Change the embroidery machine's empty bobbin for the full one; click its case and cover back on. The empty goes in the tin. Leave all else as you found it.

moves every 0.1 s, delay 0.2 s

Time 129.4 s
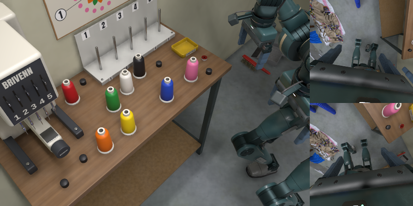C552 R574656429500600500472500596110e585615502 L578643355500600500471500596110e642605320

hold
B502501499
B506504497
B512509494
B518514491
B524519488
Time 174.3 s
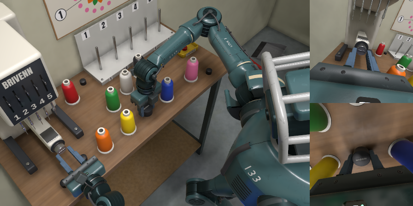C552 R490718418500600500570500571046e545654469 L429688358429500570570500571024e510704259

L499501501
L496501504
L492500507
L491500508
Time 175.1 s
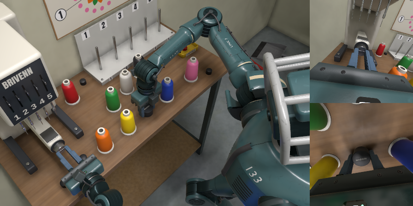C552 R491718418500600500570500571046e545654469 L427688359429500570570500571018e509704261

hold
R498498501 L495500504
R499492500 L500500498
R502483494 L504500496
R504477484e495486495 L507500493
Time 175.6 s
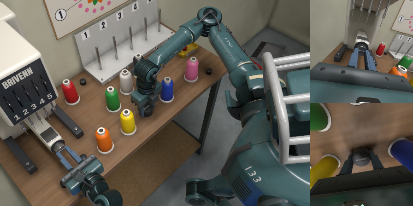C552 R490717418500600500570500571046e545654469 L427688359429500571571500571018e509704261

R504476468 L511500488
R502478455501500500500 L512500482
R495483449503500503500 L499498468
R487487449507500507500e461472461 L483495456500500500529
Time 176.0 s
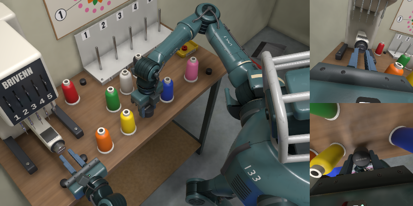C552 R492708409500600501570500571046e542648467 L431689356429500570570500571018e511705257

R481490454512500512500e462469452 L469493452
R477490459515500517500e466469446 L463493454
R474490462518500520500 L462493459
R471490464519500521500 L467493464
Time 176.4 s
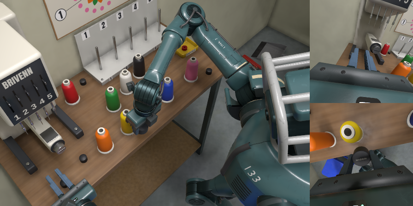C552 R485702388487598515570499571046e525637450 L422686337429500570570500571018e513696245

R469490464520500521500 L476495474
R467490464521500522500 L485497484
R463489464522500522500 L493499494
R461489466522499522500 L498500498
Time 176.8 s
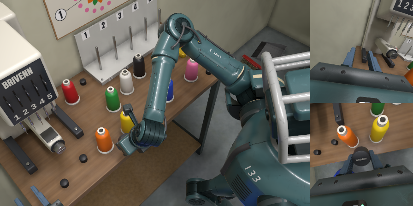C552 R472698372459581542571500571046e513626421 L410684324429500570570500571041e510679241

R458489469522499523500
R456489473522499523500
R453489481522499522500e496533449
R452490490521499521500e490544468
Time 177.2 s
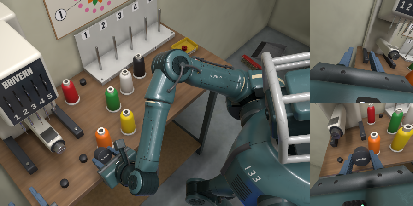C552 R455693358437545563571500571046e509628388 L409683323429500570570500571047e509677241

R457492501518500518500e488543487
R464495509513500513500e488537499
R475498513508500507500e490525508
R484500513504500503500e493514512
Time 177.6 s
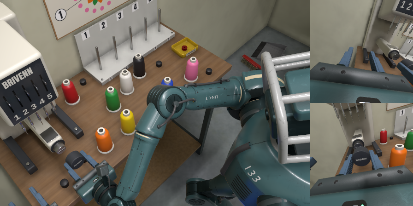C552 R436689354429507571571501571046e506645373 L409683323429500570570500571047e509677241

R491500509e496506510
R496501505e497504506
R499501502e498503505
hold
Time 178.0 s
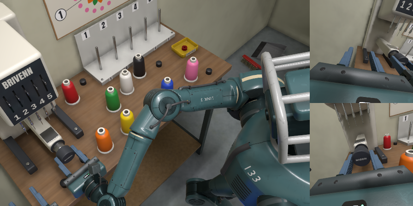C552 R430689358429500570570500571046e503652376 L409683323429500570570500571047e509677241

hold
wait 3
R501499499
hold
hold
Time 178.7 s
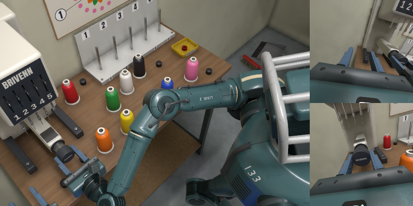C552 R430689359429500571571500571046e502653377 L409683323429500570570500571047e509677241

hold
R500500501
R499500502
R496500504
R493500506
R492500508
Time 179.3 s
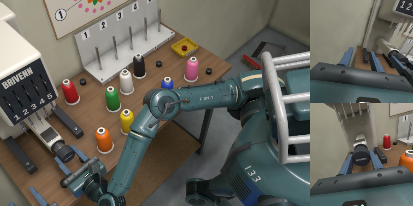C552 R430689359429500571571500571046e502653377 L409683323429500570570500571047e509677241

R493500507
R496500504
hold
hold
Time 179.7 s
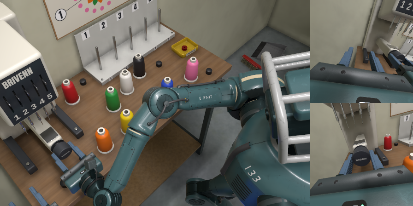C552 R427689362429500571571500571046e502653378 L409683323429500570570500571047e509677241

hold
R498500502
R496500504
R493500507
R490500510
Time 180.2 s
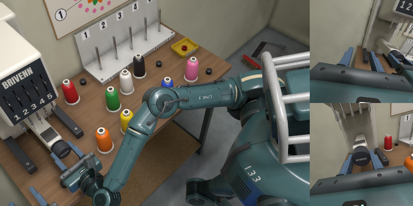C552 R426689362429500571571500571046e502653379 L409683323429500570570500571047e509677241

R487500513500500500500
R486500515
R485500516
R483500517
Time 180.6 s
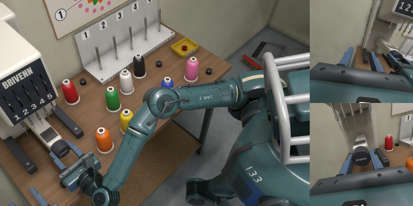C552 R426689363429500570570500571046e501653379 L409683322429499570570500571047e510677241

hold
R486500514
R490500510
R495500506
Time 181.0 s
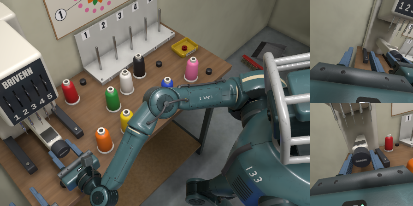C552 R425689364429500571571500571046e501654379 L409683322429499570570500571047e509677241

R499500502
R503500499
R503500498
hold
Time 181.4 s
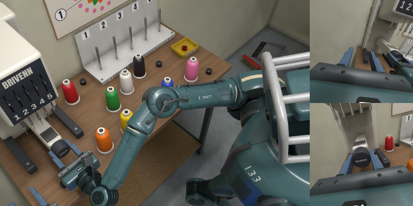C552 R425689364429500570570500571046e501653380 L409683323429500570570500571047e509677241

hold
R502500500500500500520
R501500501
hold
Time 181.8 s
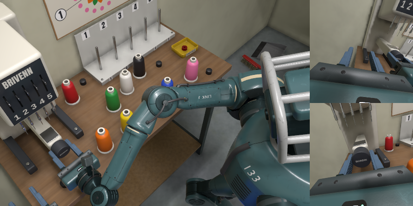C552 R425689364429500570570500571046e501653379 L409684323429500570570500571047e509677241

hold
R502500497
R507500493
R514499487
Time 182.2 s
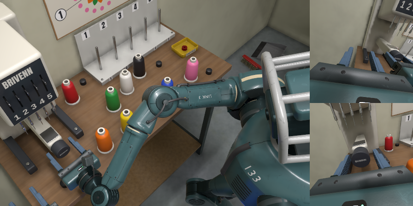C552 R425689364429500570570500571066e501653380 L409683323429500570570500571047e509677241

R520497483499499499500
R525492485497498498500
R529487489496496496500
R530482494495495494500
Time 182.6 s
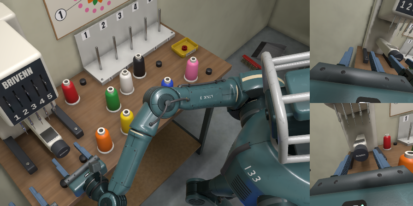C552 R432688358428502569569500572066e502651378 L409683323429500570570500571047e509677241

R529481497494495493500
R522484499495496495500
R513490500497497497500
R505496501499499498500
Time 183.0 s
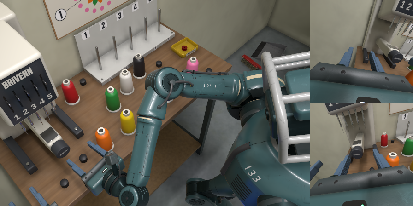C552 R445680355423514563563500577066e505638385 L409683323429500570570500571047e509677241

hold
R500500500
hold
hold
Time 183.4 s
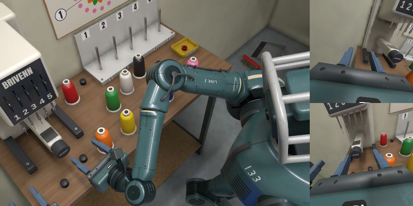C552 R447679355423516562563500578066e505636387 L409683323429500570570500571047e509677241

hold
hold
hold
hold
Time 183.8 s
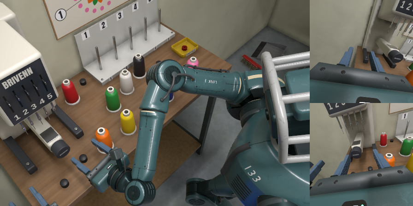C552 R447679355423515562563500578066e505636386 L409683323429500570570500571047e509677241

hold
hold
hold
hold
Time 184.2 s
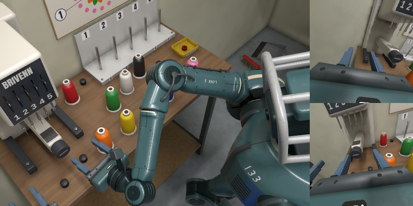C552 R447679355423515562563500578066e505636386 L409683323429500570570500571047e509677241

done
